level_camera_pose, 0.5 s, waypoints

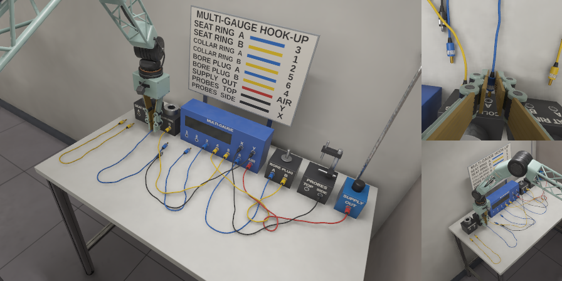R -190 700 975, 0 100 0, -85 0 52, 13. Base. Camera 754, 5 62 79, 100 -8 0
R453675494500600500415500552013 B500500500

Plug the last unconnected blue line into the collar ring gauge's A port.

R454675496500600500414500551000 B499500500
